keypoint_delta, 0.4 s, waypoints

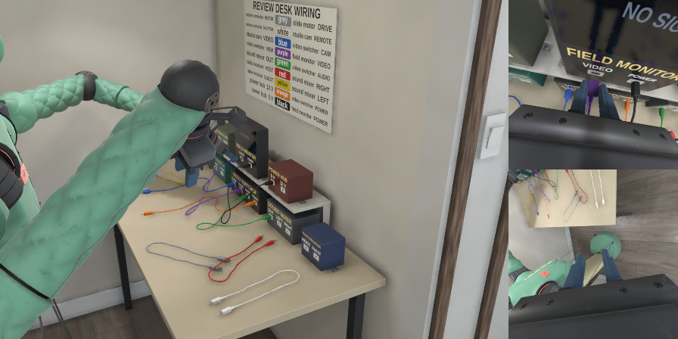R -129 344 811, -15 85 50, 51 50 -70, 30. L -94 704 1804, 64 70 33, 45 1 -89, 20. Base. Camera 890, -1 39 92, 100 1 0

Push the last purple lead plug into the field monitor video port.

R500500500 L518499509496499508505500491
